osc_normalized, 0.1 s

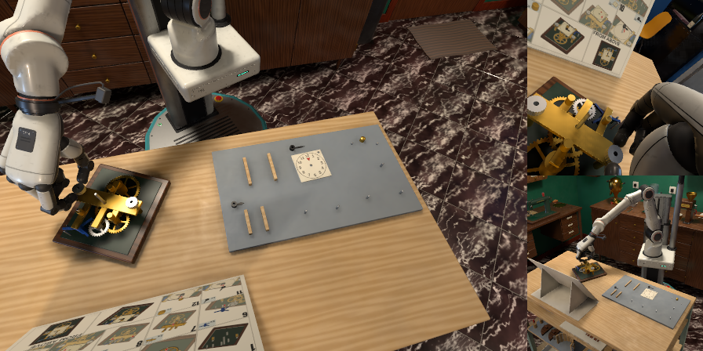R 423 -465 66, 1 0 -100, 67 -74 1, 12, tips 23 42 154, 25 88 156, 9 64 102, -14 59 90, -31 58 81. Base. Camera 870 -301 661, -38 30 -87, 55 83 5

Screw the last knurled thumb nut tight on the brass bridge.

[0.000, 0.000, 0.000, 0.000, 0.000, 0.000, 0.78, -0.027, 0.009, 0.000, 0.031, -0.007, 0.000, 0.000, 0.000, 0.000, 0.000, 0.000, 0.000, 0.000, 0.000, 0.000, 0.000, 0.000, 0.000]
